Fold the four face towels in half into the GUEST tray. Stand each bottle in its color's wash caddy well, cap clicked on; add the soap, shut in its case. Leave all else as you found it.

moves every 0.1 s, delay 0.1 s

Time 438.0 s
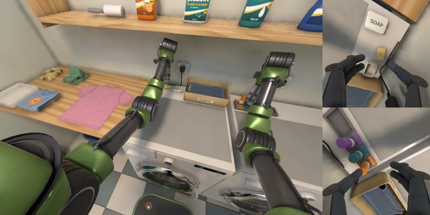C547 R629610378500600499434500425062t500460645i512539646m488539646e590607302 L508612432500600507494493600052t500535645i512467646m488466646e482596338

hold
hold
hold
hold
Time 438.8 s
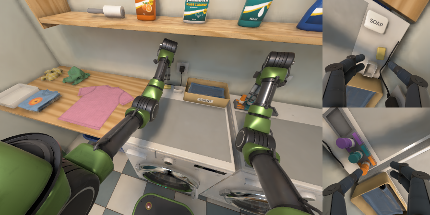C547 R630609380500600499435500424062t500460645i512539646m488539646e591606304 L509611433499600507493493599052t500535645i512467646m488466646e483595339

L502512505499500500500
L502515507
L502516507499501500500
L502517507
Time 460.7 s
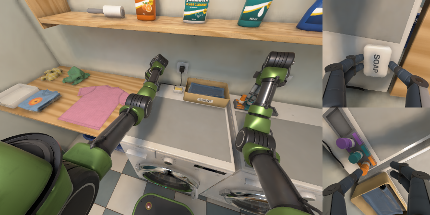C547 R630609380500600499435500424062t500460645i512539646m488539646e591606304 L484638431503600506402502520053t500535645i512465647m488465647e475593342

L500490498
L501491497500502500500
L503492497500507500500
L504492497500513500500
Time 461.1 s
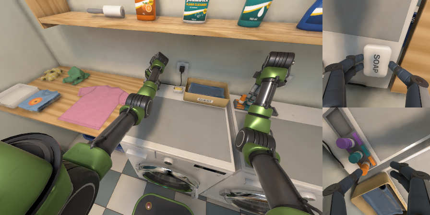C547 R630609380500600499435500424062t500460645i512539646m488539646e591606304 L484635431504600506402502522053t500535645i512465647m488465647e475593342

L507492498500516500500
L510492498500518500500
L513493497500518500500
L515493497500518500500
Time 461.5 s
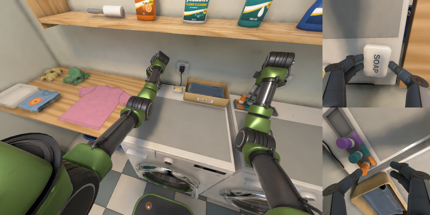C547 R630609380500600499435500424062t500460645i512539646m488539646e591606304 L487633431505600504408502540053t500535645i512465647m488465647e476596340

L516494497501518499500
L518494497500518499500
L518495497500518500500
L519495498500518500500
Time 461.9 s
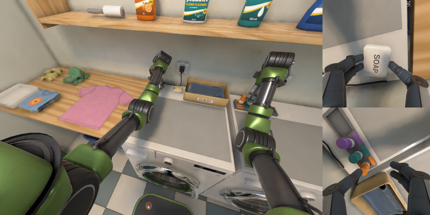C547 R630609380500600499435500424062t500460645i512539646m488539646e591606304 L493631430506600503419503559053t500535645i512465647m488465647e478599339

L519496498501518500500
L519497498501518499500
L518497498501518499500
L518498498500518500500
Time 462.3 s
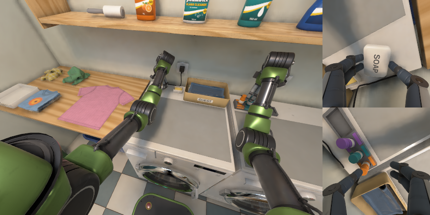C547 R630609380500600499435500424062t500460645i512539646m488539646e591606304 L500630430507600502436502577053t500535645i512465647m488465647e480600337

L519499498500518500500
L521499498500518500500
L522499499500518499500
L522498499500518500500
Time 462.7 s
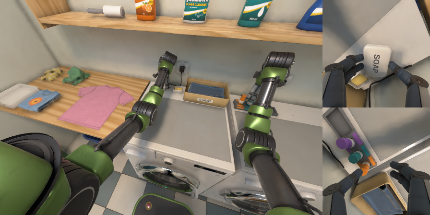C547 R630609380500600499435500424062t500460645i512539646m488539646e591606304 L507630430507600501452502587053t500535645i512465647m488465647e482600337

L522498499500517500500
L523498499501518500500
L524499499501518499500
L523499499501518499500
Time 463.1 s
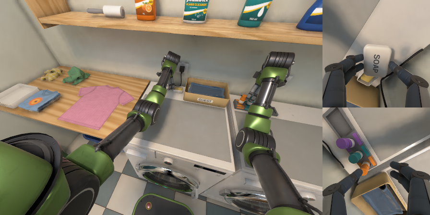C547 R630609380500600499435500424062t500460645i512539646m488539646e591606304 L516629430507600499474502597053t500535645i512465647m488465647e485598336

L522499500500517499500
L520499500500518500500
L519498500500518500500
L518498499501518500500
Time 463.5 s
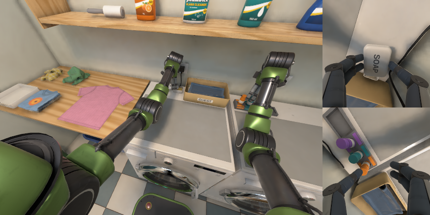C547 R630609380500600499435500424062t500460645i512539646m488539646e591606304 L523629430506600498495503600053t500535645i512465647m488465647e487595337

L516499499501518499500
L513499499500517499500
L510499500500513499500
L508500500500509500500
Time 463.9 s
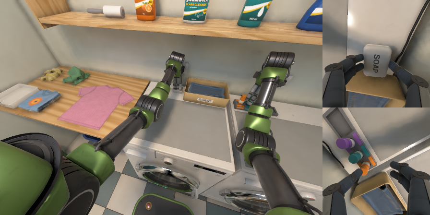C547 R630609380500600499435500424062t500460645i512539646m488539646e591606304 L529629431506600497515502599053t500535645i512465647m488465647e488592338

L507502499500506500500
L506502499
L504503499500503500500
L503503498
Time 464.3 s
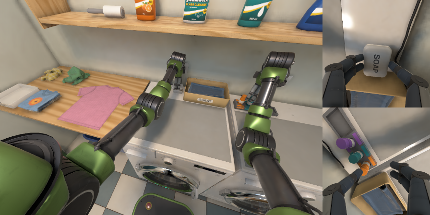C547 R630609380500600499435500424062t500460645i512539646m488539646e591606304 L531630431506600496521502598053t500535645i512465647m488465647e489589338

L502503498
L502502498500501499500
hold
L500501499500501500500
